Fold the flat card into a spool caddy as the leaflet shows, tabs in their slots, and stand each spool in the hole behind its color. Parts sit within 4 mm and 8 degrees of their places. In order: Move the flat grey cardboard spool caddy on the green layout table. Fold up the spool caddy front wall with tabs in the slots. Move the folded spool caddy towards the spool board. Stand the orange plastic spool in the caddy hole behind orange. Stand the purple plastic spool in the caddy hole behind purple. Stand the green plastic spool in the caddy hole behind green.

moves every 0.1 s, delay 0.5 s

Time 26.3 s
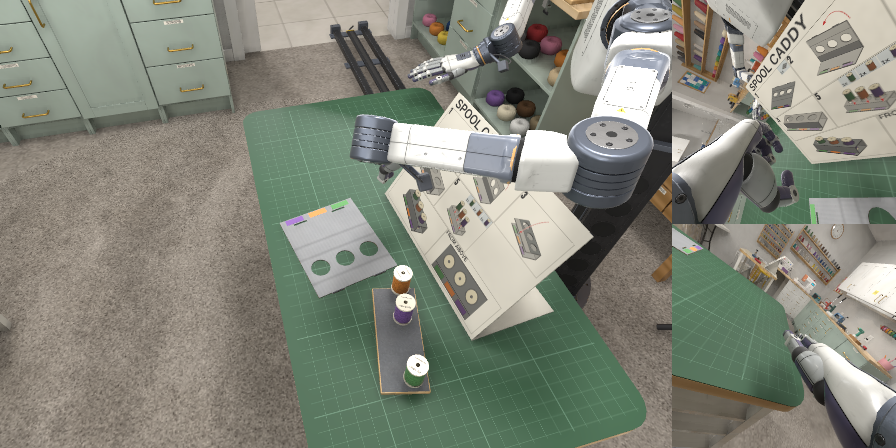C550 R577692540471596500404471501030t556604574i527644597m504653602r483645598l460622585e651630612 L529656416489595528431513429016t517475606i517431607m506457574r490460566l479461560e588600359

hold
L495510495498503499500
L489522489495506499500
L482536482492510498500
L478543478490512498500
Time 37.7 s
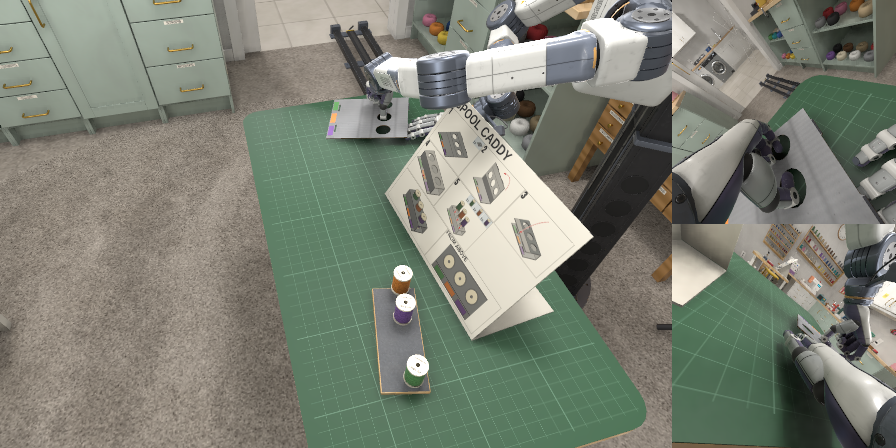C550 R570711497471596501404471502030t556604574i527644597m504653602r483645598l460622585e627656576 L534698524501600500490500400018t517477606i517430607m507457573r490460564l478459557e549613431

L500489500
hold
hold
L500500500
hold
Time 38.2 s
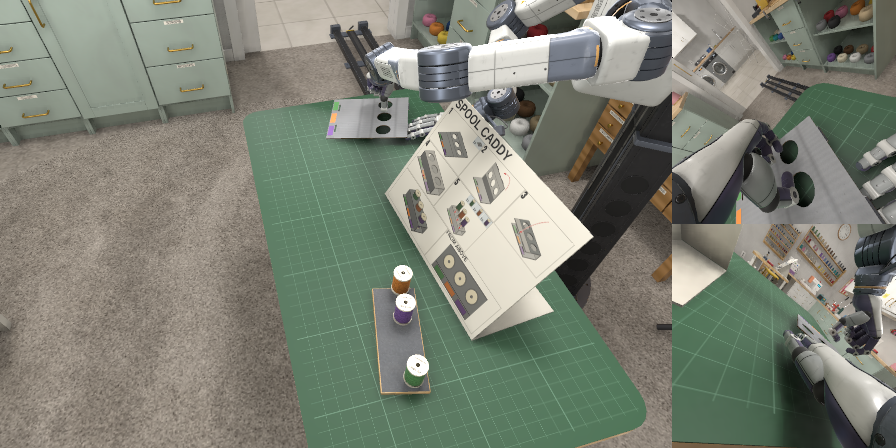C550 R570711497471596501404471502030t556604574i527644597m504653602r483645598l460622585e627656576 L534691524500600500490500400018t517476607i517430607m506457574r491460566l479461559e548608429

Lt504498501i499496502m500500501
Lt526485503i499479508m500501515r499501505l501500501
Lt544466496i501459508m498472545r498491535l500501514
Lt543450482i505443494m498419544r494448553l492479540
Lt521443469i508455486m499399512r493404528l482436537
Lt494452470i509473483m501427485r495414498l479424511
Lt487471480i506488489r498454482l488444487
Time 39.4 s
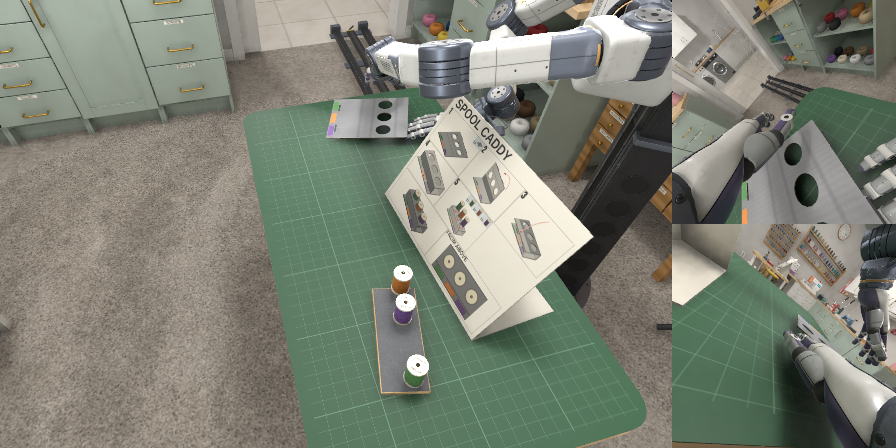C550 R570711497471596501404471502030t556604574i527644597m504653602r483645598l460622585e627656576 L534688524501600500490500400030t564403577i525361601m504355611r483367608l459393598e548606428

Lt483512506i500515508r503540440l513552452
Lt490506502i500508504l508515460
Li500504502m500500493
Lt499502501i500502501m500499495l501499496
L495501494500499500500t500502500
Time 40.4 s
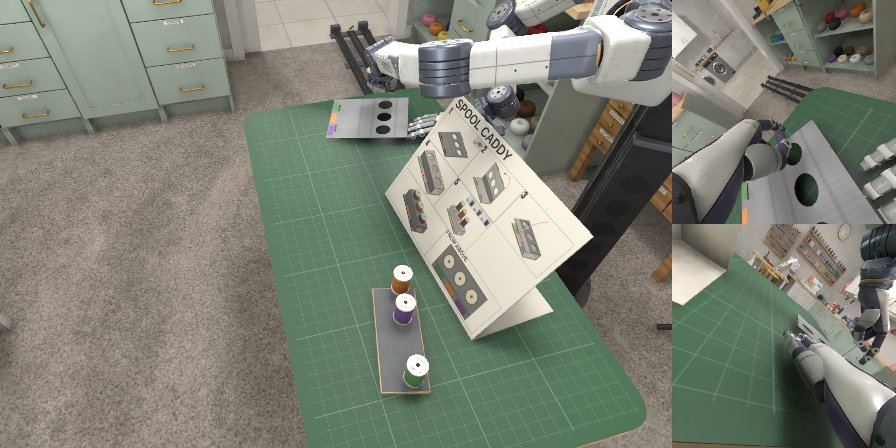C550 R570711497471596501404471502030t556604574i527644597m504653602r483645598l460622585e627656576 L534688524501600500490500400000t533421595i529390621m505460565r490463559l478462555e548606428

R500500499 L461508455499495494500
L461508455499495494500
L462508456499496495500
R499500500500501500500 L463509458499496495500
R499500499 L471511466499497496500
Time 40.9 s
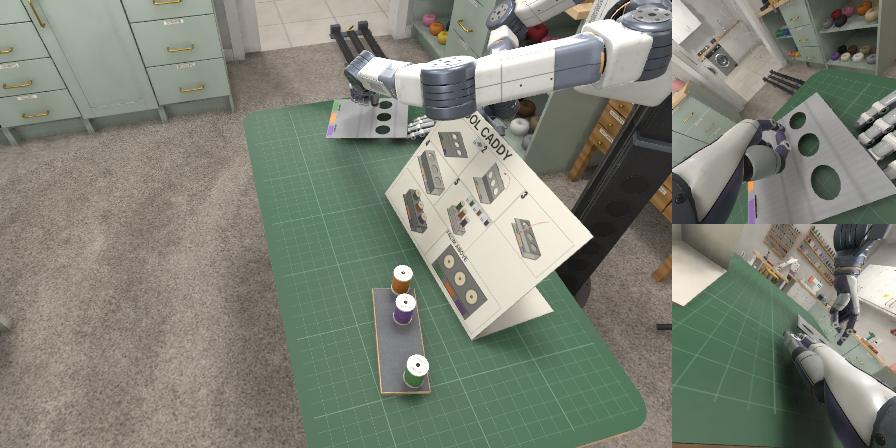C550 R570711496471596501404471502030t556604574i527644597m504653602r483645598l460622585e627656576 L521690509507600499496499400000t533422594i529390621m505460564r490462559l478462555e549611420

L482514481499498498500
L493516492499499499500
L498515498
L501512497
R500500499 L501511497
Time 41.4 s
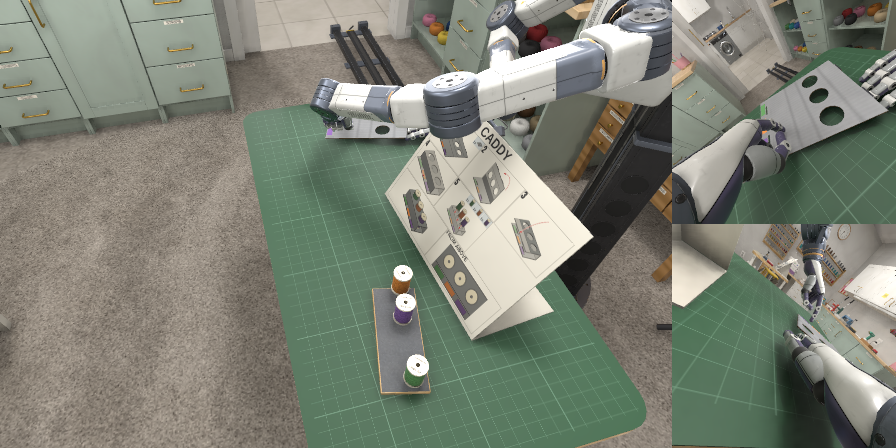C550 R570711496471596501404471502030t556604574i527644597m504653602r483645598l460622585e626656575 L503694488516599499503498400000t533422594i529390621m505460564r490462559l478462555e551617416

R499495499500500497500 L501510498
R499487500499500492500 L501509499i498504502
R497473501499500488500m501501498
R494459502499500486500e480479505 Li497506502
R488448502500500484500e473472503 Li497507503
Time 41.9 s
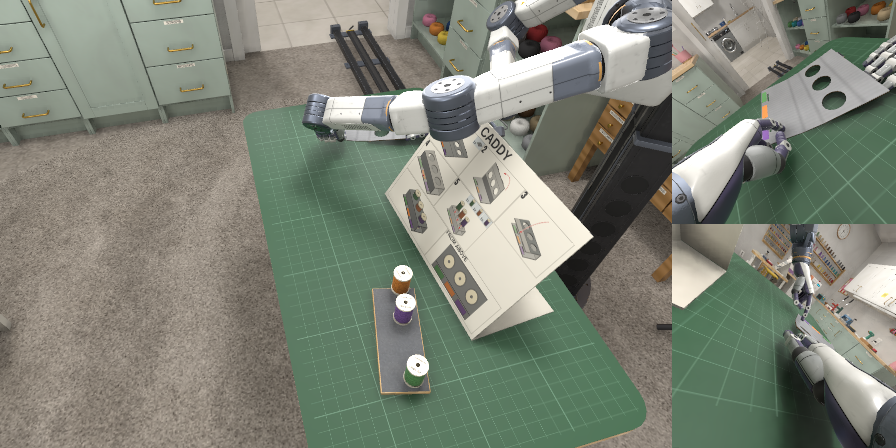C550 R570711496471596501404471503030t556604574i527644597m504653603r483645598l460622585e626656575 L500700484518598499505498400000t533422594i530388620m505460564r490462559l478462555e552621419

R481443503500500484500m500502498e469467500 Li497507503
R473445503500500487500m500502498e471468498 Li497507503
R467453504e476472497 Li497509503
R462463505500500497500m500503497e481476496
R457471506e483479495 Li497510504
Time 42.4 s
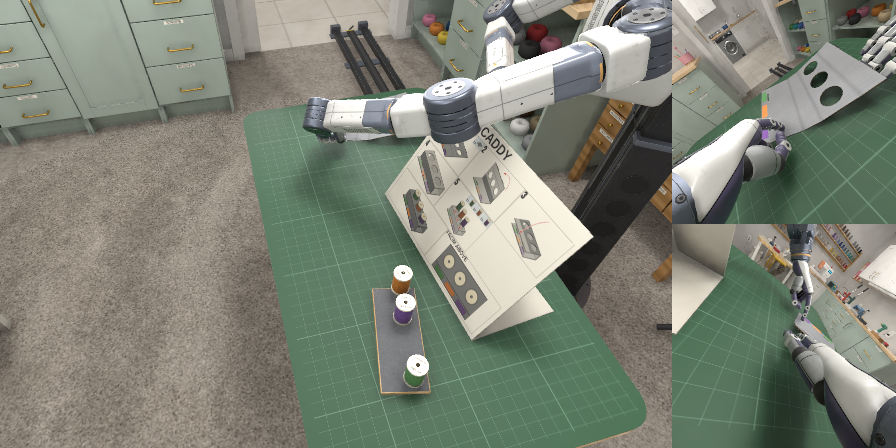C550 R570700496485599500401485503029t556604574i527644597m505652603r483645598l460622585e623652576 L500700484518598501505500400000t533422594i530387620m505460564r490462559l478462555e552622419

R454479506m500504495e485481494
R452486506m500505494 Li497510504
R454492506
R457499506m499504495
R463503505 Li497510503
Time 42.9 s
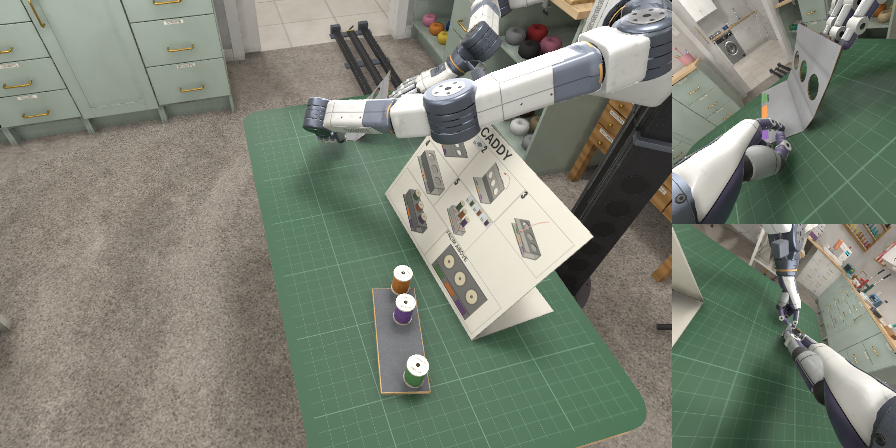C550 R559680497500600500400500503029t556604574i527644597m505651604r483645598l460622585e611639576 L500700484518598501505501400000t533422594i530387620m505460564r490462559l478462555e552622419

R471506504
R480505502m499501498 Li497511503
R489504502m500501499 Li496512504
R502500500
R519497498e504500509 Li496513504
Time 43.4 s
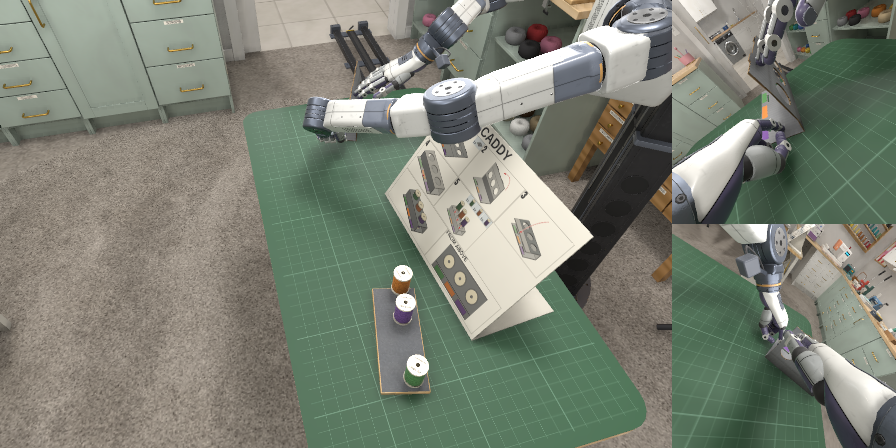C550 R536674500501600501400501503031t556604574i527644597m505655600r483645598l460622585e604632571 L500700484518598501505501400000t533422594i529388621m505460564r490462559l478462555e552622419

R535496495m500500501e508502514
R548500494e512507516
R554508493e514513514 Li497513504
R555517493m500500499e516518511 Li497513504
R548524493m500500499e516520507 L500506498
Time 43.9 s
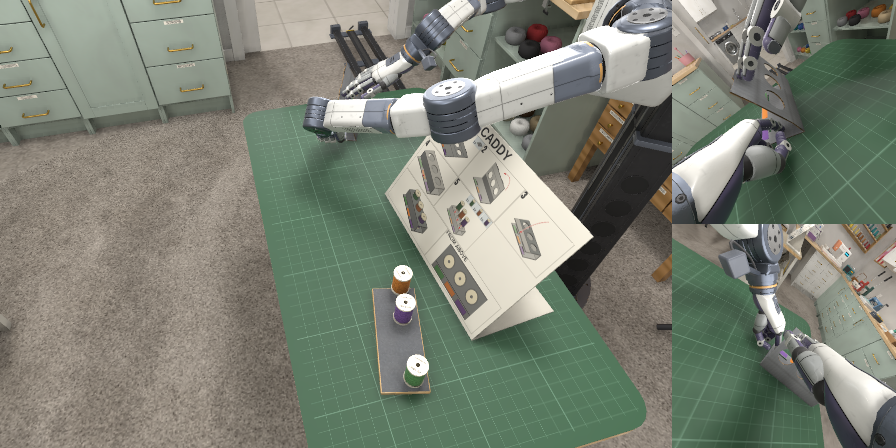C550 R531675501500600500400500503031t556604574i527644597m504655599r483645598l460622585e603632568 L500700484518598502505501400000t533422594i529388621m505460564r490462559l478462555e552622419

R539528491e514520502 L500502499i497514504
R530532492500500500500m500499502e514520500 L501492500
R525537494500500503500e516521500 L505480499
R521541496500500507500m500498502e519522501 L511474499498502499500i498508502
R518544498500500509500m500499501e520523500 L518478499499505495500i502493498
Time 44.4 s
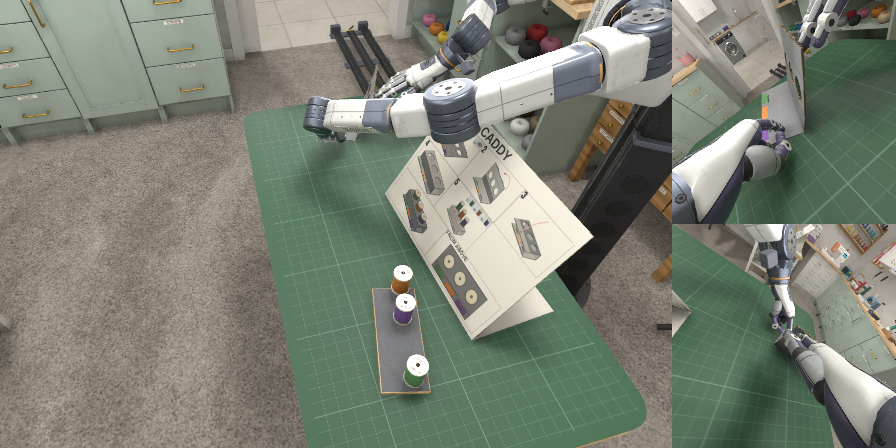C550 R554677498499600500400499503031t556604574i527644597m504655600r483645598l460622585e608636575 L500700484518598502505501400000t533422594i529389621m505460564r490462559l478462555e552622419

R514545497500500510500e519523497 L523492498500507492500i503489497
R507542495501500509500 L525506498500508490500i503490497
R503531494501499507500 L522514497500506491500i501495498
R501517495 L518517497500503492500
L512513498i500499500
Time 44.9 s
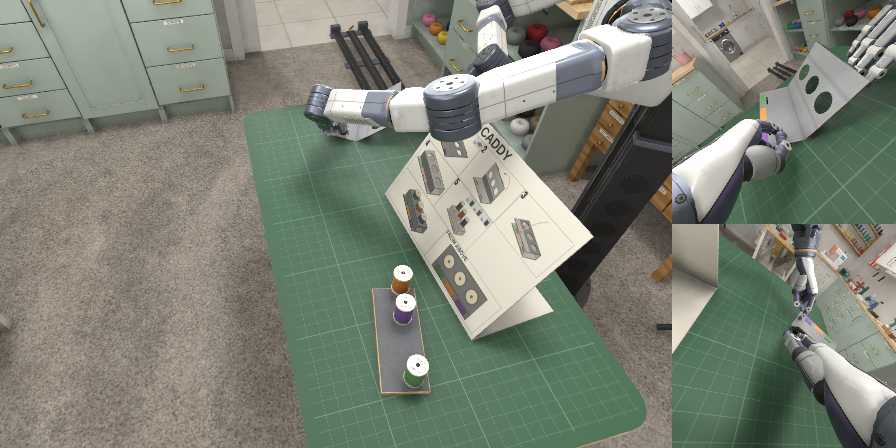C550 R567693495494600500400494503030t556604574i527644597m504653602r483645598l460622585e616646575 L503693484518598499503498400000t533422594i526403625m505460564r490462559l478462555e552617415

R500500500 L506507500500500498500
hold
hold
hold
R500499500500500498500 L499501499
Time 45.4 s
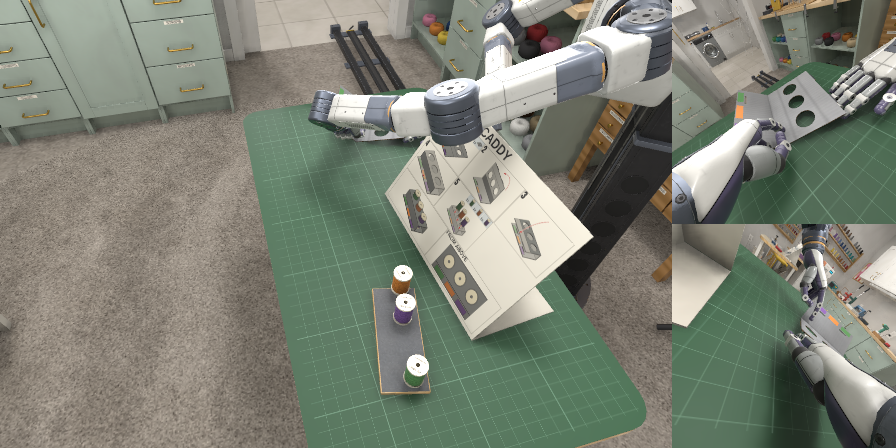C550 R570708493483598501402483503030t556604574i527644597m504654602r483645598l460622585e622654573 L514696483532595497494498400000t533422594i529391621m505460564r490462559l478462555e552619414

R501497500500499497500 L498502497500501500500
R501496499499499496500 L498506497
R501496499499498496500 L499509498
R501497499500498496500 L501511499
R501496500500498496500 L502511497
R501496499500499496500m500501499 L503513497499500500500
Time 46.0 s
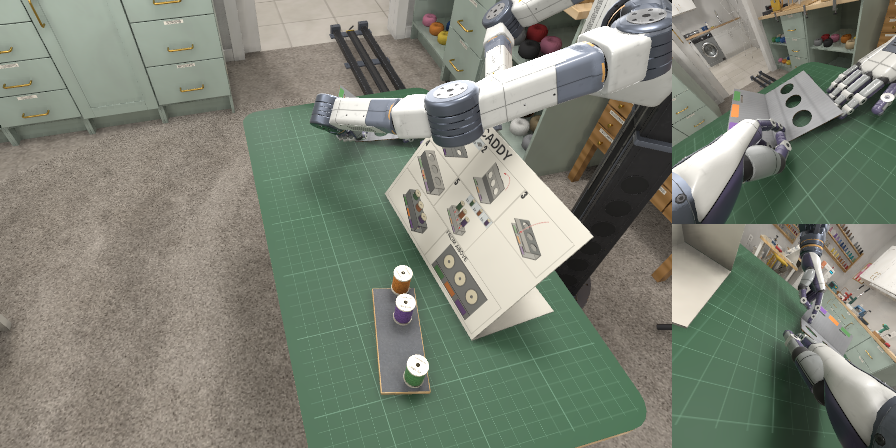C550 R570708493483599501401483503030t556604574i527644597m504654602r483645598l460622585e622654573 L514697483532595496494498400000t533422594i529390621m505460564r490462559l478462555e552620414

R500494500500499496500 L503513497
R498485500500499494500r500501499 L502512498
R494475501500499492500m500502498e486484502 Li497505502
R489467501e483481501
R484465502m500503496r500501498e484481501
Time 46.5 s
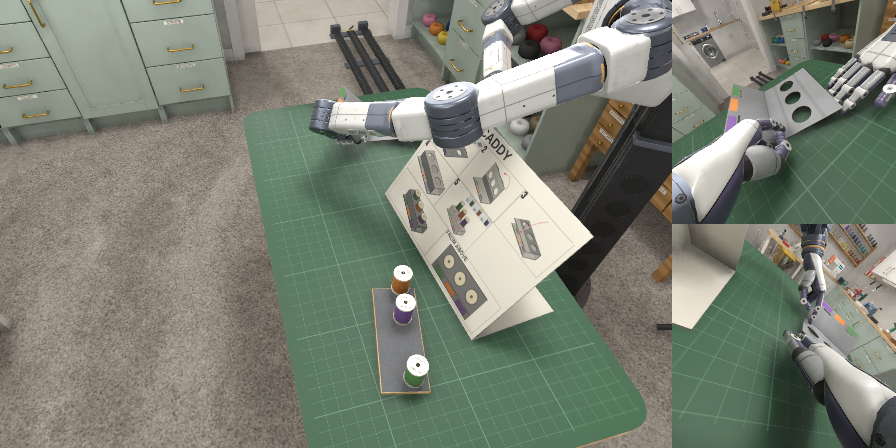C550 R571706493490599500401490500030t556604574i527644597m504653603r483645598l460622585e621653574 L514700482532595497493499400000t533422594i530389621m505460564r490462559l478462555e553622415

R478466503m501502497r500501498e485482500 Li496507503
R473469504500500500500m501501498 Li495507503
R467474505m501502497 Li495508503
R464479505
R462485506m500504494r500502497 L503511500i495509504
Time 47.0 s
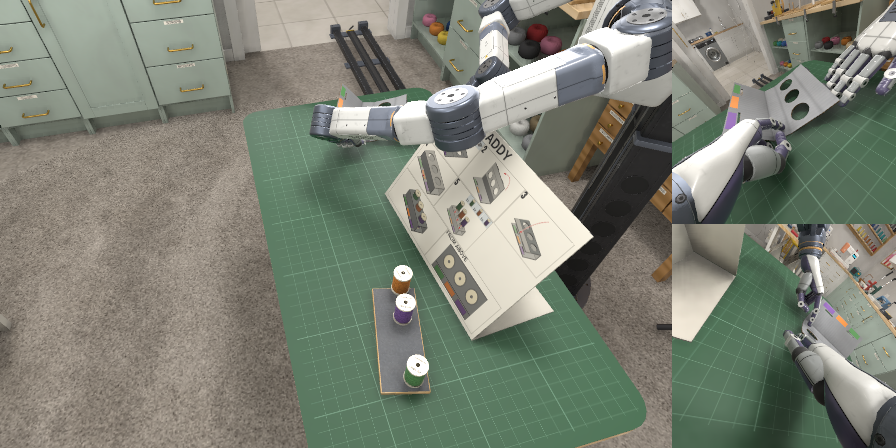C550 R570698493500600500400500499030t556604574i527644597m504653603r482644598l460622585e617648574 L514701481532595500494502400000t533422594i531386619m505460564r490462559l478462555e553623415

R463491506m500505492r500502498
R466496505m500506491e491489495 Li495510504
R472500504m499507490r500500501 Li495511504
R481502503m499507489
R493502501m499508488r500499501 Li495511504
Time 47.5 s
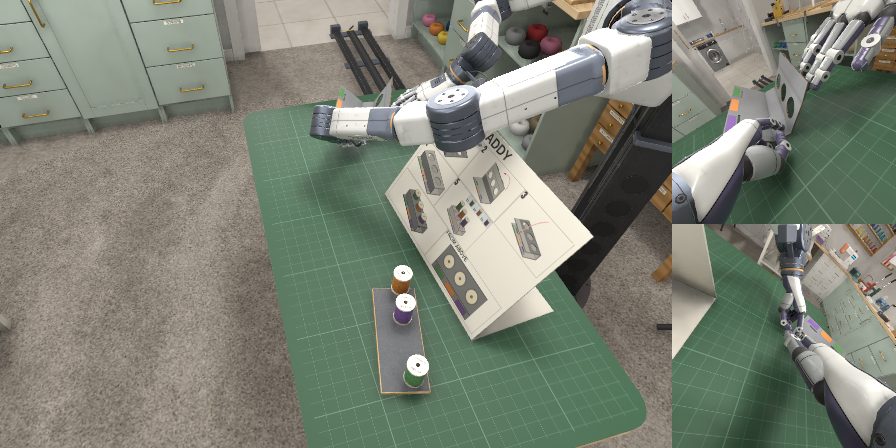C550 R558685494500600500400500499028t556604574i527644597m505649607r482644598l460622585e611640574 L514700481533595501494503400000t533422594i530386619m505460564r490462559l478462555e553624415

R510500499m499508487
R525501497m499508487
R537505496m500507487
R541511495m500505489e511512507 L501509498i495511503
R541520495m500505489e512514505 L501504499
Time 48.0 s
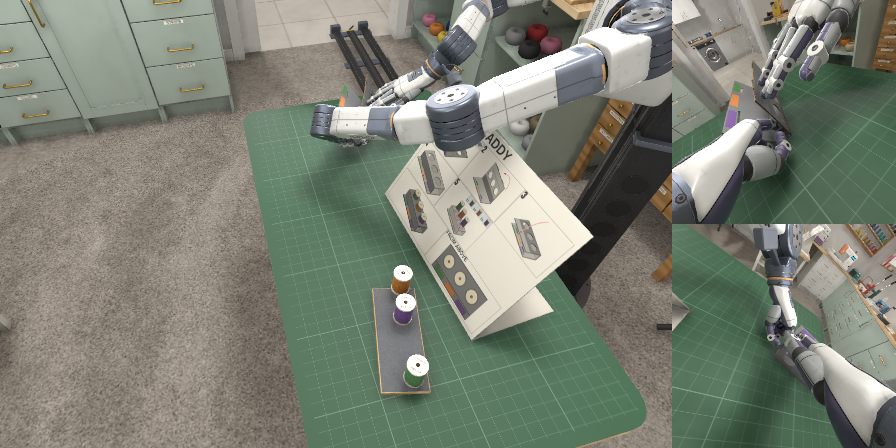C550 R544683496500600500400500499029t556604574i527644597m505651605r482646597l460622585e607636571 L514701481533595500494502400000t533422594i529388621m505460564r490462559l478462555e553623415

R537527495m500503491 L501498500i496512503
R531533496m500499500 L504488499
R525535496m500494510 L509478498
R518535495m500492514 L516471497498500502500i500502501
R512531495m500494511e509513496 L521471496i503494499
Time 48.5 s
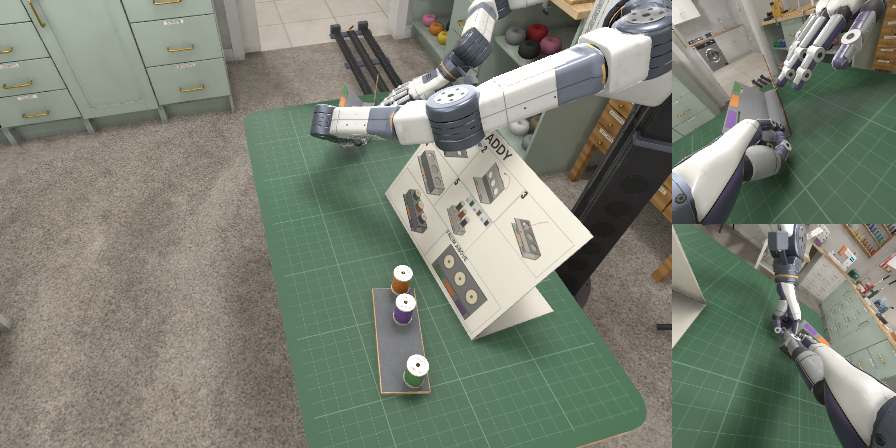C550 R556684495499600500400499499034t556604574i527644597m504661592r482645597l460622585e610639574 L514701481533595500493502400000t533422594i529389621m505460564r490462559l478462555e553624415

R506521497 L523483495500500503500i503491498
Rm500498503 L522496495500500503500i503493498
L520509496500500503500
Rm500499501 L517513497
L514515497
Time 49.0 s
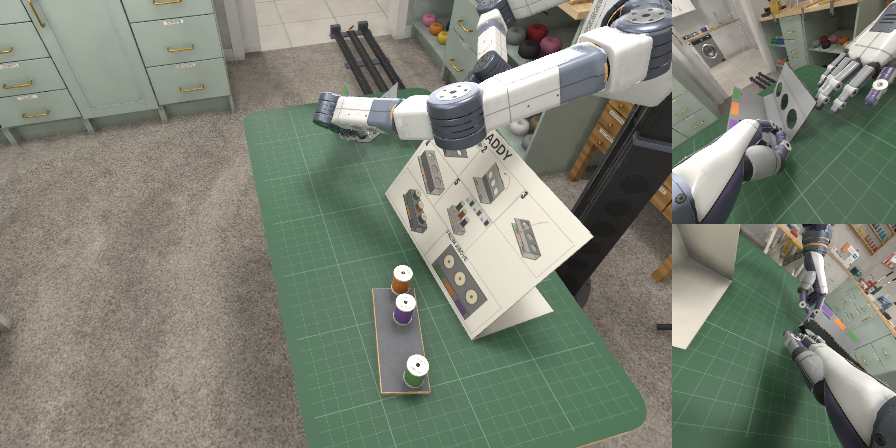C550 R570698493500600500400500499032t556604574i527644597m504657595r482645597l460622585e617648574 L517694481532595496493498400000t533422594i525400624m505460564r490462559l478462555e553618409

L510512498
L506508499
hold
L500501500
hold
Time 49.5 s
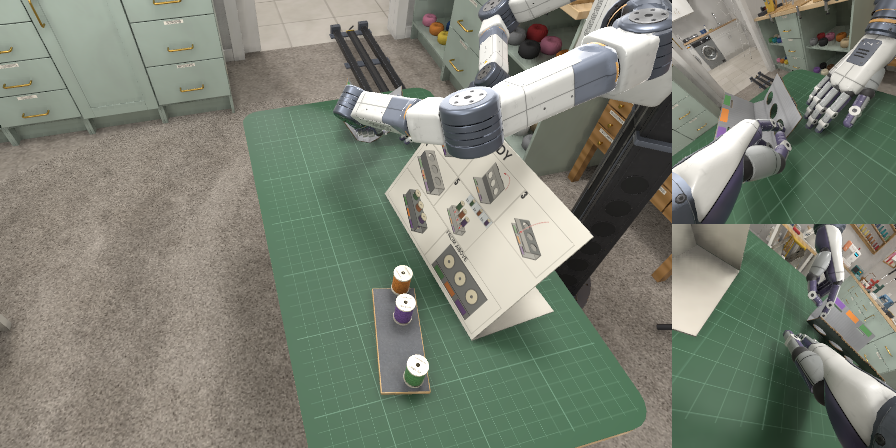C550 R572703492500600500400500499030t556604574i527644597m504654601r482645597l460622585e618650573 L527692479527596496493498400000t533422594i529390622m505460564r490462559l478462555e556614399

hold
L501503500
R501500500500499500500 L502507500
L504510500500499500500
R501500500500499500500 L505512499
Rm500501499 L505513498
R500499499 L504514497i499501500
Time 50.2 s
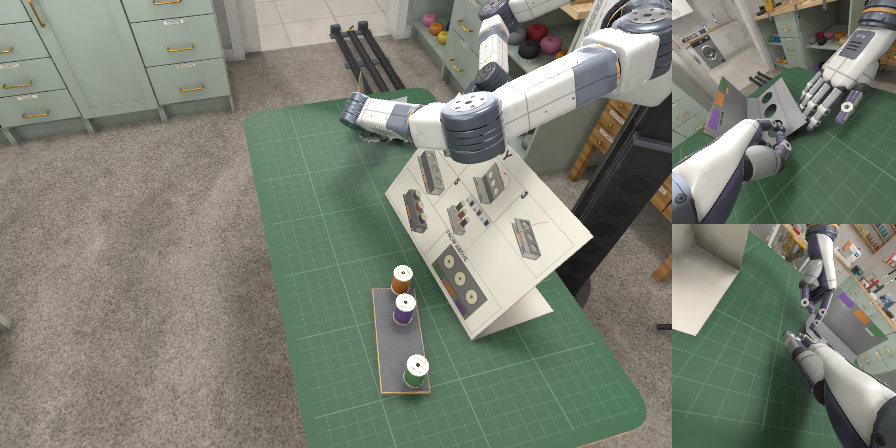C550 R572703492500600500400500499030t556604574i527644597m504653602r482645597l460622585e618650573 L530695479527596496493498400000t533422594i529390622m505460564r490462559l478462555e557615398

R500499500500499501500m501503497 L503515497
R500499500500498501500 L503515497i500504501
Rm502504496 L504515497i500505502
R499498500m502504495r500503497 L504515497i499508503
R498495499m502503496r500503496 L504514497i499509504
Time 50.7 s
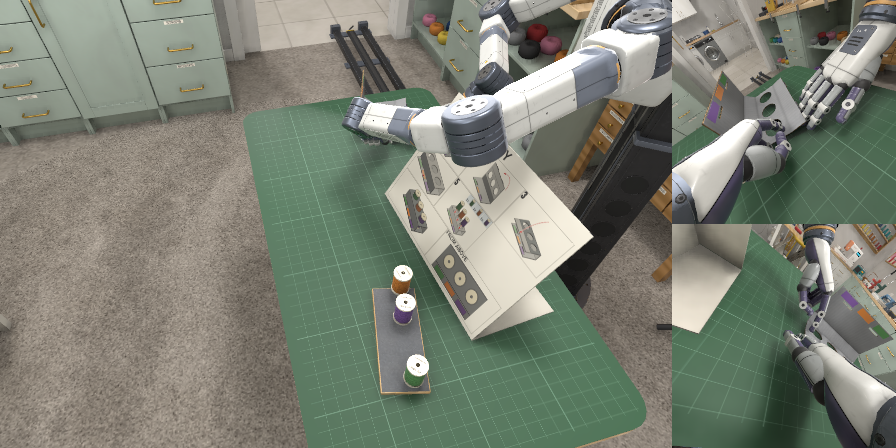C550 R572704492501600500400501498029t556604574i527644597m504651604r482644598l460622585e618650574 L531698479527596498495500400000t533422594i529388621m505460564r490462559l478462555e557617397

R496492499m502505493 L503512498496501500500i499511505
R492488500m502505494 Li499512505
R488486501m502506493 Li498513505
R485486501r500504496 Li498514505
R484488501m501508491r500504496 Li498515506
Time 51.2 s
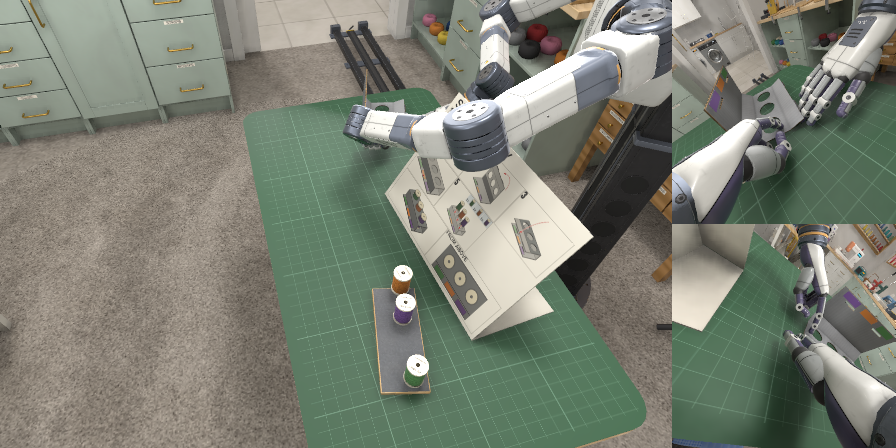C550 R573704492501600500400501497029t556604574i527644597m503652604r482643599l460622585e619650574 L531701478527596500495502400000t533422594i529383618m505460564r490462559l478462555e558619397

R484492501r500505495 Li498516506
R484495502r500505494 Li498514505
R485497502 Li498515505
R487498502r500501498 Li499516505
R491499501m500510487e496495500 Li499517505
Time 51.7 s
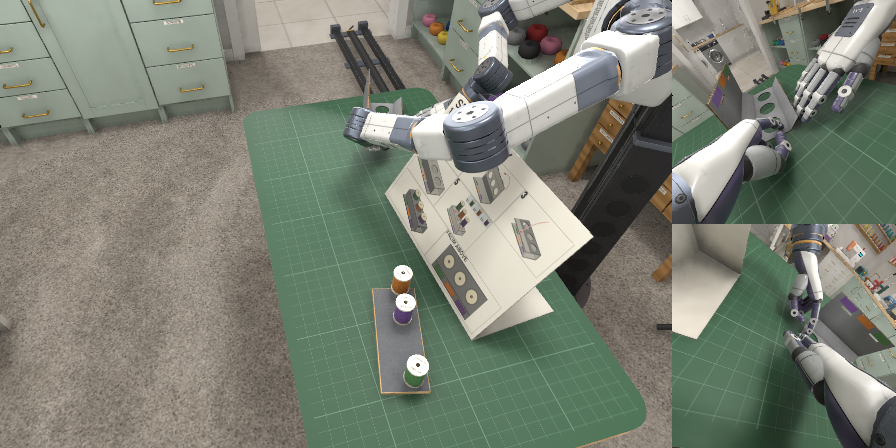C550 R571700492502600500400502497028t556604574i527644597m505650606r483643599l460622585e617648574 L531701478528596501496502400000t533422594i530384619m505460564r490462559l478462555e558620397

Rm500511486 Li499518506
Rm499512484r499500500
Rm499513483r499499500 Li499518506
Rm499513482 Li499520506
R497497501m499514481r500499500 Li499521506
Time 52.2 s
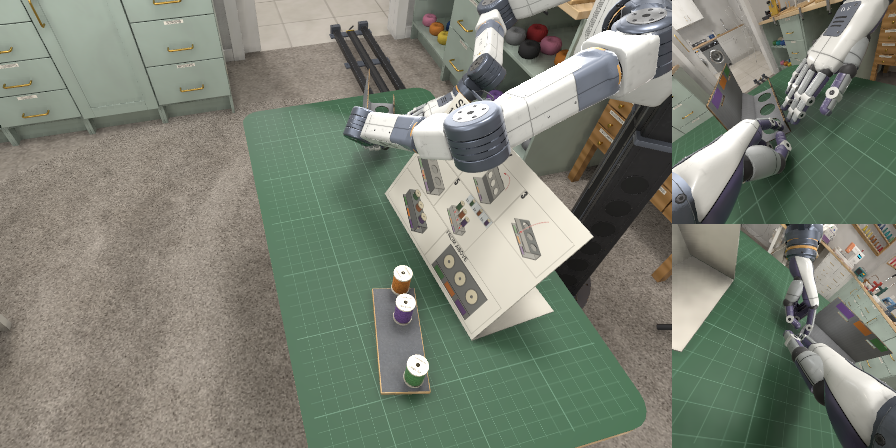C550 R566699493501600500400501496027t556604574i527644597m506648609r483646597l460622585e616647574 L531701478527596501496503400000t533422594i528385619m505460564r490462559l478462555e558620397

R501494500m499513481r500504494 Li499521506
R507492500m498512482 Li499521506
R514490499m498509485 Li498522506
R515490500m499503493 L504508497
R509491502m501497504 L503502499495500500500
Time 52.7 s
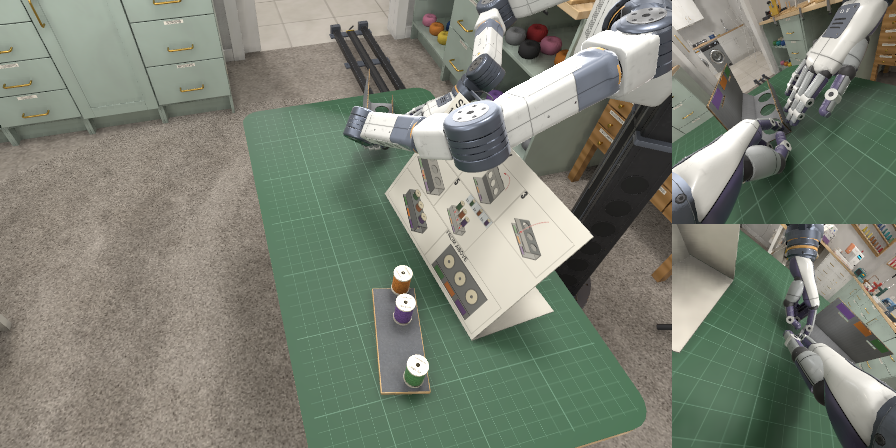C550 R566699493501600500400501496028t556604574i527644597m505649608r483640603l460622585e615646574 L531701478527596502496503400000t533422594i529386620m505460564r490462559l478462555e558619397

R502491505500502500500m501495507 L500493502494498501500i498522505
R500488508500503500500 L497482503494496503500e495479499
R500484509500504501500 L493469503494494508500i497512502e496468493
R500482511501504501500m500502498 L491457503494492513500i499499500
R501482511500505502500m500502498 L488455502494492515500i501488498
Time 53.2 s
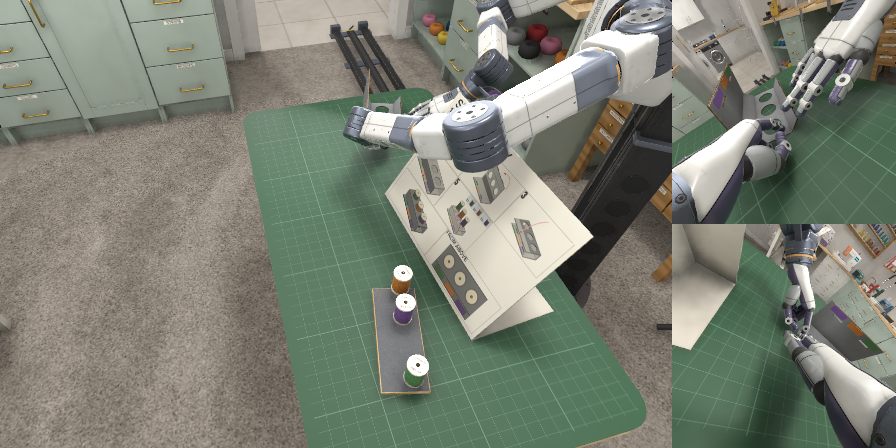C550 R570695492500600500400500496034t556604574i527644597m503661592r483642602l460622585e616646575 L531701479528596502496503400000t533422594i529388621m505460564r490462559l478462555e558619397

R501482511500505501500m500502497e498492507 L484457502495493513500i501486497
R498485511500504501500 L478468502497495509500i501488497
R493487510500503501500 L471481502i501492497
R489491510501503501500m500502498 L465494502
R486494510501502501500m500502498 L463504503
